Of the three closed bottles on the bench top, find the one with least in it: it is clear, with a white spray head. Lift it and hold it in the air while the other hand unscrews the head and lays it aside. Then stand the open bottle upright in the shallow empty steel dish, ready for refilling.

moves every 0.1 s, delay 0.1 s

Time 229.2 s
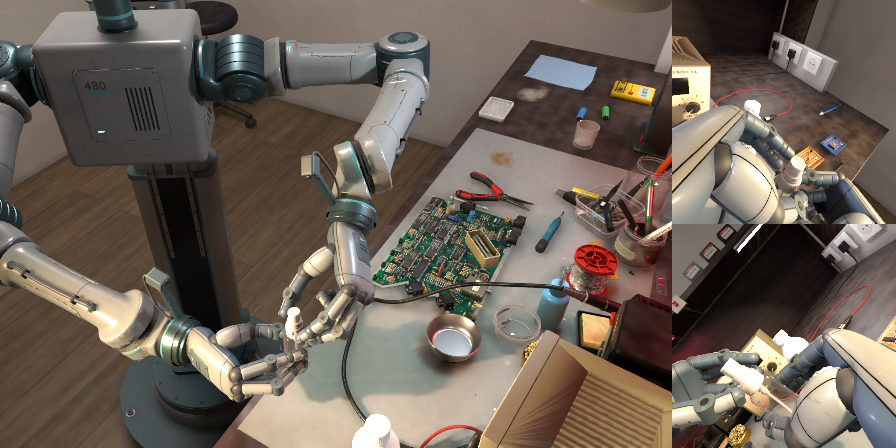C540 R487645362596500529529501404024t514527622i524566623m506568622r492528565l483531557e363642419 L488635362432560458447498585033t515477622i523428623m506429622r491469578l482468570e530609487

hold
Rt508536482i497478493m500486495 L500500502497500499500t500495500i500503500m500504500
Rt508539480i497476493m500485494 L499500503495500497500
Rt508540479i496474492m499483494l501500500 Li500503500
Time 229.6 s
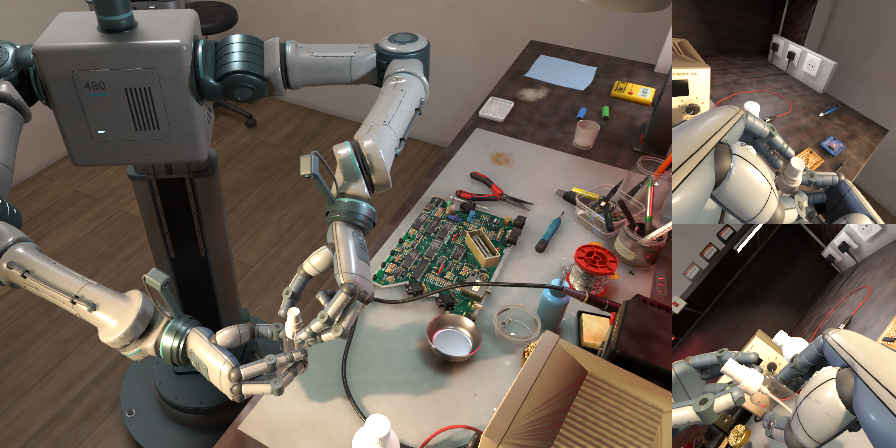C540 R487645362596500529529501404024t515528622i524566623m506567622r492528565l483531557e363642419 L488635362433560457447501585030t515475622i523430623m506430622r491469578l482468570e531612488

Rm499483493 L499500501t500496500i500503500m501504500
Lt500497500i500503500m501504500
L500500500t500497500i500503500m500499500
Lt500497500i500503500
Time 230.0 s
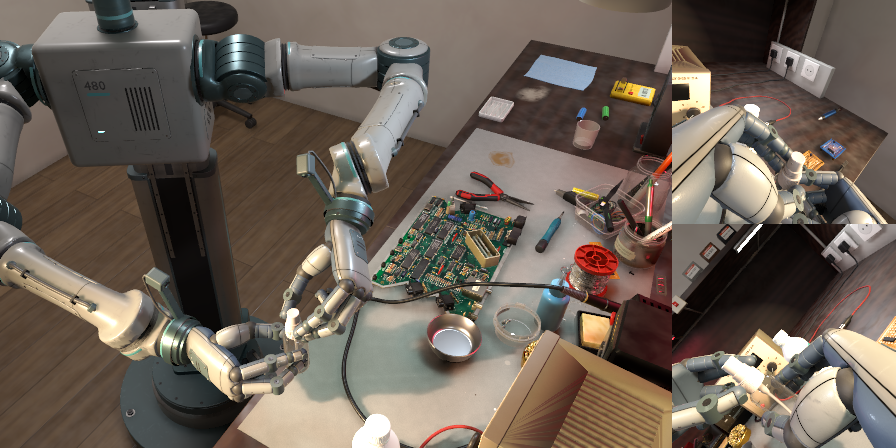C540 R487645362596500529529501404024t516527622i523566623m507566622r492528564l483530556e363642419 L487635363433560456447503585021t515470622i524433623m507434623r491469578l482468570e531612489

Lt500496500i500504500
Li500499500
Lt500496500
Lt501491497i499506499m500505499r500500498l501500499
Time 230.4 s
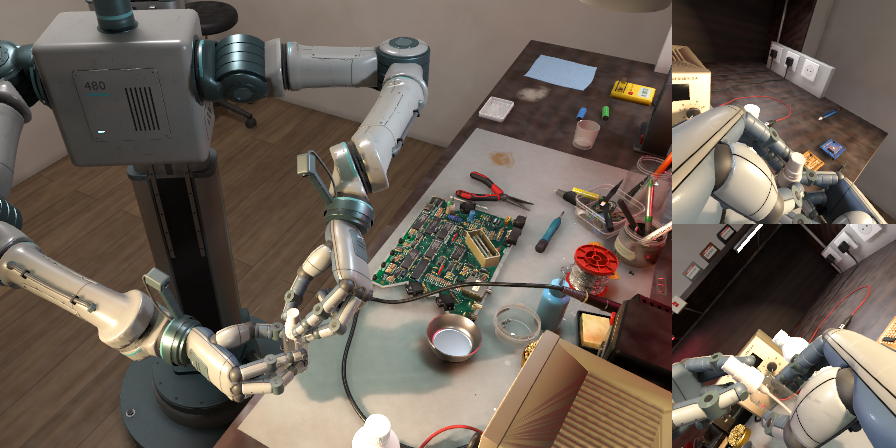C540 R487645362596500529529500404024t516528622i523566623m507566622r492528564l483530556e363642419 L487635363433560456447503585019t515468622i524434623m506432623r491469578l482468570e531612488

Lt501484493i499512497m500509497r500501496l501501496
Lt502483493i498514497m500510497l502501496
Lt502480491i498514496m500511496r500501496l502501496
Lt503476489i498515496m499512496r500501496l502500496
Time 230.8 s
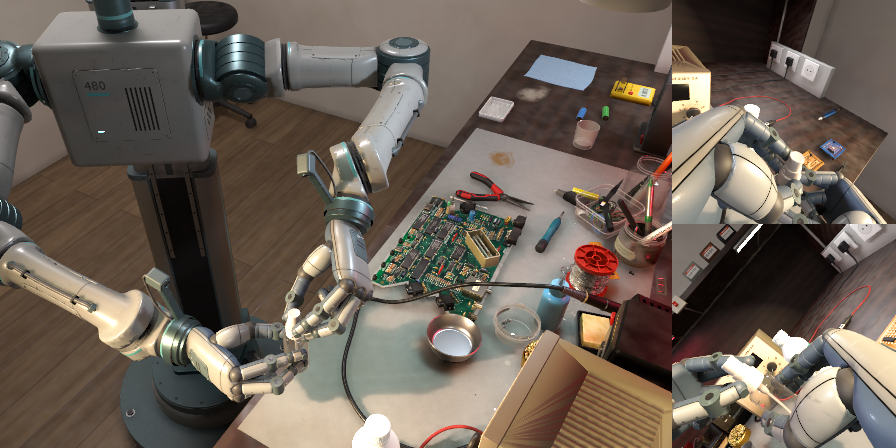C540 R487645362596500529529501404024t516527622i523566623m507566622r492528564l483530556e363642419 L487635363433560456447503585015t516465621i524435623m506434622r492470575l483469566e531612488

Lt503475488r500501496l501501496
R500500500500501500500 L500500500500499500500t503474487i497517495m499513495r500501496l501501496
R500500501500508500500 L499501501500494500500t503473486r500501496l501501496
R499500503500515500500 L499501501500489500500m500514494r500501496
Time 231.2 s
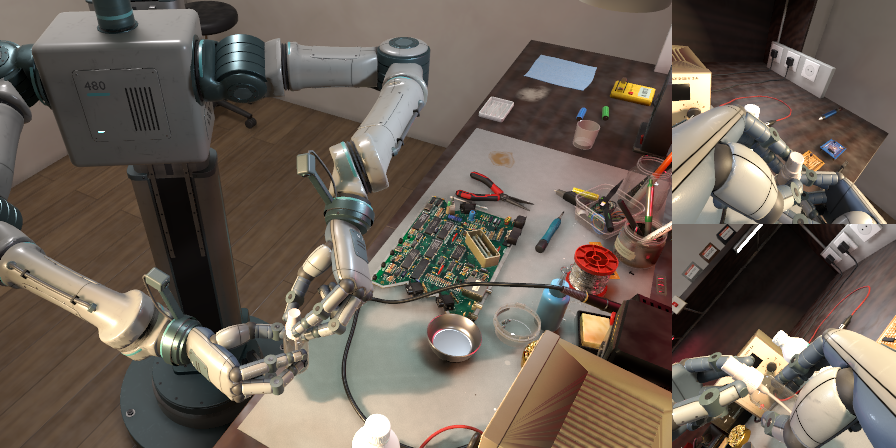C540 R487645362596500527527500404024t516527622i523566623m507566622r492528564l483530556e362644420 L487635363434560455446503584014t516464621i524436623m505435622r492471571l484470562e531612489

R499500504500519500500 L498500502500486499500t504472485i497519494m500515493r500501496
R499499503500518501500 L499499501500485499500t506469483i497521493m500518492r500501496l500499499
R499500502500512500500 L500500500500490500500t507469483i497523493m500519491r500500496
R500500501 Li497524492l500499499
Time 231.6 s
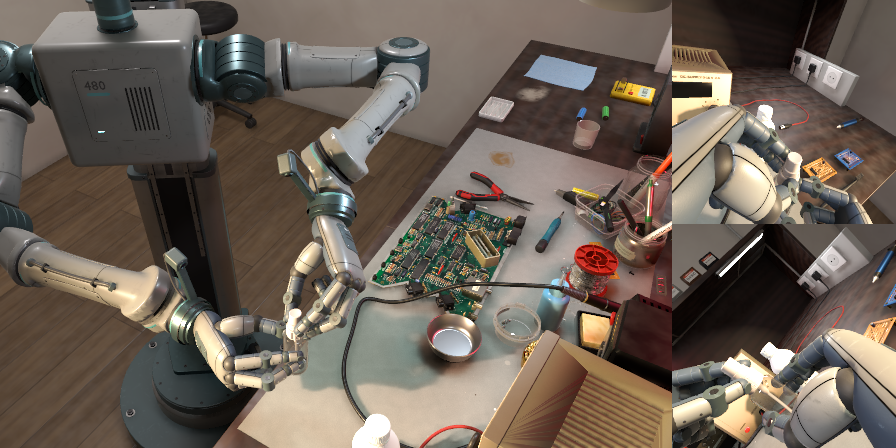C540 R486645362600501502502500400023t515528622i523566623m507567622r492528564l483530556e363654425 L487635363444560443431503572013t513462619i523435623m506434623r492472567l484470558e531611488

Lm499520491r500500497l500499499
R500500501500500500500 Lr500500497
hold
R501500502500503500500e504507505 L500500500499496500500
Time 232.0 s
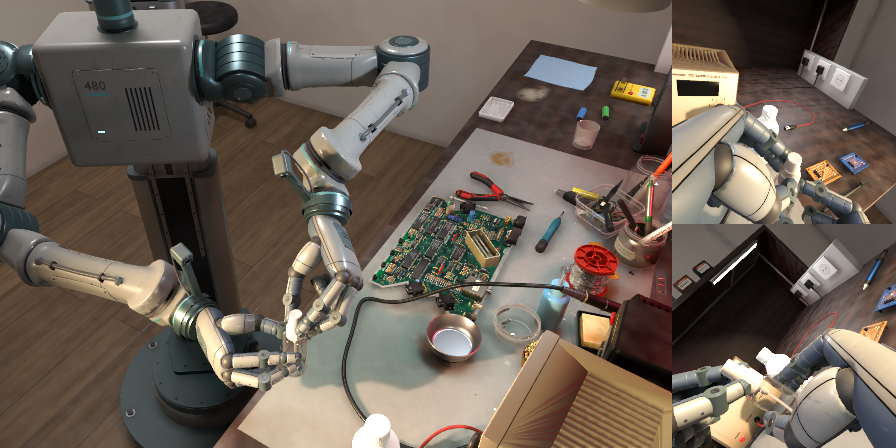C540 R486645362600500500500500400023t515528622i523566623m507567622r492528564l483530556e363654425 L487635363444561443430503571012t512462619i523435623m506434623r492472565l483469557e531611488

R502501505500517500500e520527525 L499500500500483499500
R501502507500532501500 L497500500501469499500t510470484m499520490r500499498
R499499508500534501500 L497497501499469499500
R499498506500521500500 L497497500498482499500t514473486i498523492m499517492
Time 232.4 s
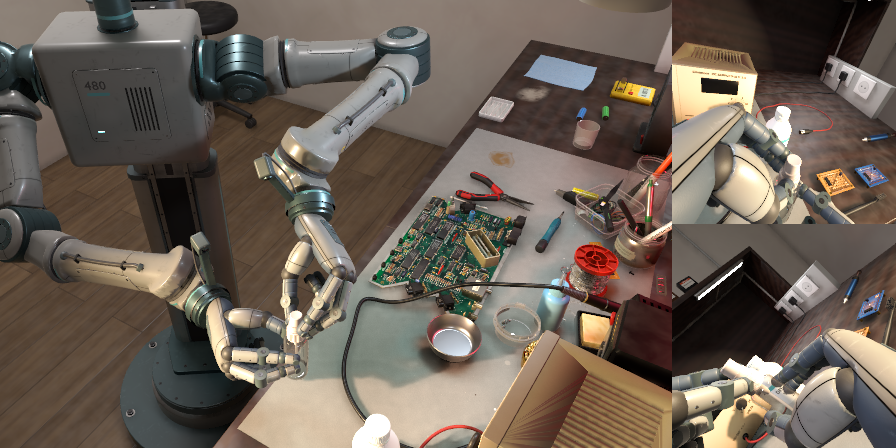C540 R487646362596502470470499404023t516529622i523567623m507568623r492528564l483530556e374664436 L486635363463562430413502549007t510460619i522437623m506439621r492471564l483469556e528598480

L499500498t509470483i499520493m499511495
R503500502t500539479i497472491m499487494 Lt503481489i499512496m500503500
L500501499t501486493i498510497m500499502r499500499l501500502
Rt497537482i499473492m499489496 Lt498526506i502485502m501480507r499498513l499499513
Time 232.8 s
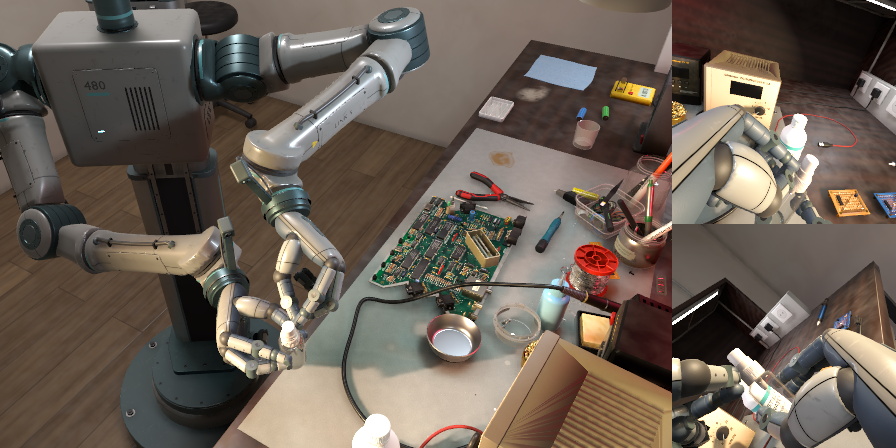C540 R486645362591501459459500409022t522528622i520567623m506564621r492528564l483530556e377665438 L486635363470561426408503540000t517450616i523444621m505450616r492471564l483469556e527595478

Rt496536483m500491497 L500500502t498528506i501484501m501478506
Rt495534484i502474493 L501501503t498528506i501485501m501481505
Ri498476494 L501502503t499524504m500491501l500499505
Rt502534484i496479494m499487494 L501501502t500511501r500500502
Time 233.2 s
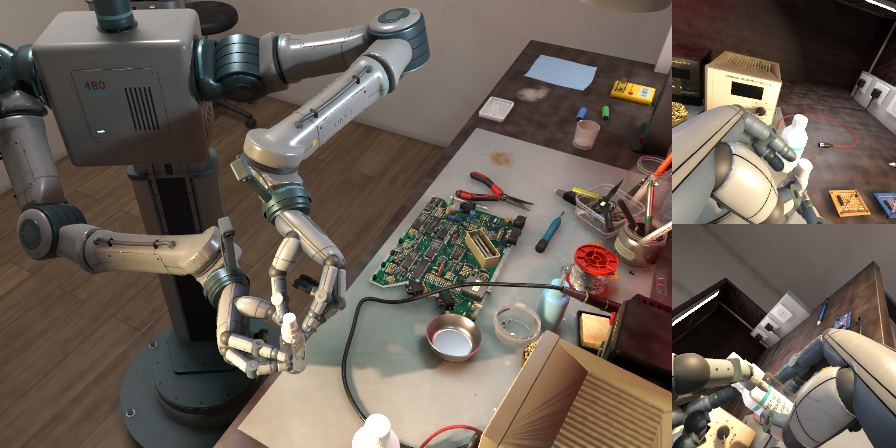C540 R486645362591501459459500409023t512528622i525564623m507568623r492528564l483530556e377665438 L487635363470561426408503540031t515475622i524428623m506429623r492469577l482468568e527596479

Rt509534485i496483495m498486494 Lt500502500r500500501
Rt512533485m498485494 Lt500497500
hold
Rt511534485m500486495
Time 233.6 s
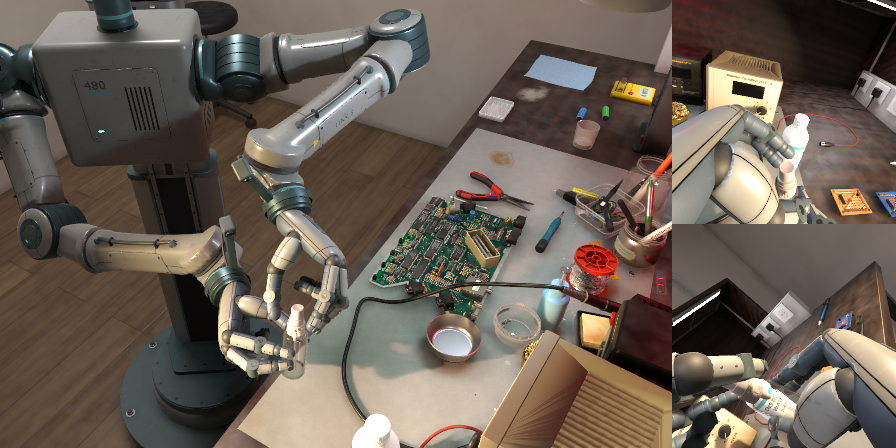C540 R486645362591501459459499409023t509527622i524564623m506568622r492528564l483530556e377665438 L487635364470561426408503540038t515480622i524427623m506427623r492469578l482468570e527597479

Rt510534485m500488495
hold
hold
hold
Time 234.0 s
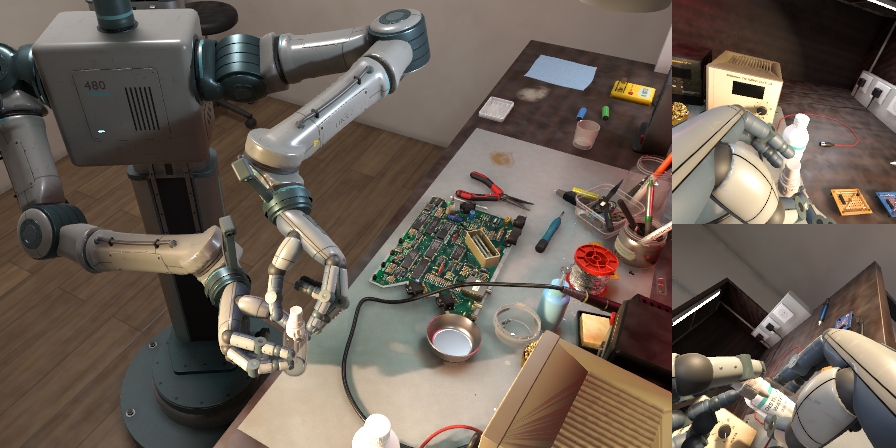C540 R486645362591501459459499409024t513526622i524564623m506567622r492528564l483530556e377665438 L487635364470561426408503540036t515478622i524427623m506427623r492469578l482468570e527597479

hold
L500494499503502497500
L501487498506506495500
L501484497508509493500
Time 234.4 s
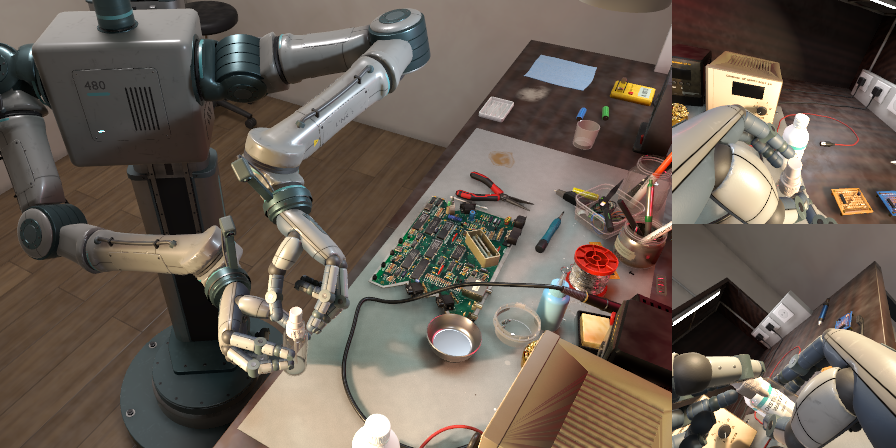C540 R487645362591501459459499409024t513526622i524564623m506566622r492528564l483530556e377665438 L487633364471564429409505542036t515478622i524427623m506427623r492469578l482468570e527595479

R500500500500499500500 L501485496509510491500
R500500499501495499500t509535484m499489496 L500489496509511491500e498496498
R500500498501490499500 L499493497509512491500e499500497
R500500497502488499500 L500496497510512491500e498496496
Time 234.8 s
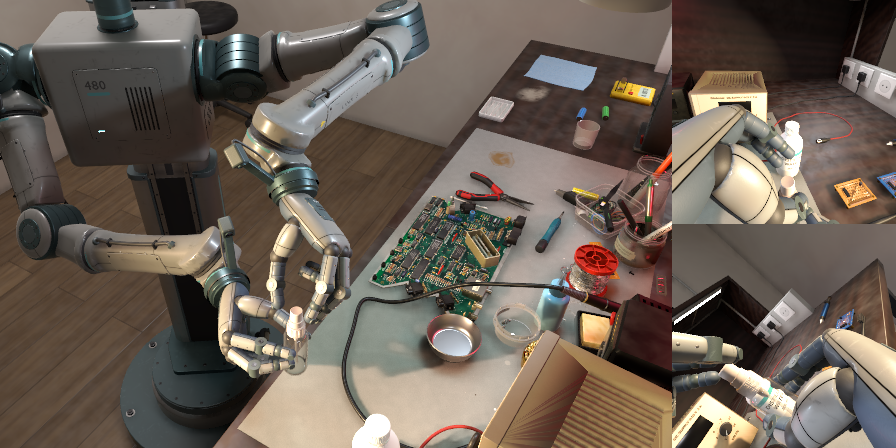C540 R487645362593501464464501407024t514526622i524564623m506566622r492528564l483530556e374664436 L487628363470576443418510556036t515478622i524427623m506427623r492469578l482468570e526593479

R500499498502488498500 L500497497510511491500
R500500498502487498500m500491497 L499497497510511491500
R500500497502487499500 L499497497510512490500
R500499497502488499500 L499497497509512490500
